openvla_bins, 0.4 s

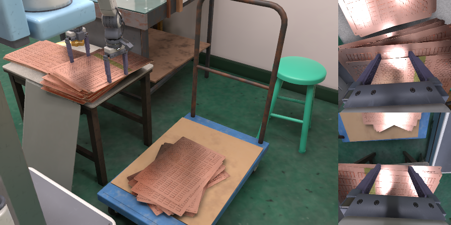R -216 -155 1452, 1 82 57, -68 42 -60, 80. L -413 -256 1602, 0 81 58, 67 -43 60, 80. Camera 1284, 0 -82 -57

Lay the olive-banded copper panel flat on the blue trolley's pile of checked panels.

132 129 123 128 128 128 255 133 127 121 128 128 129 255
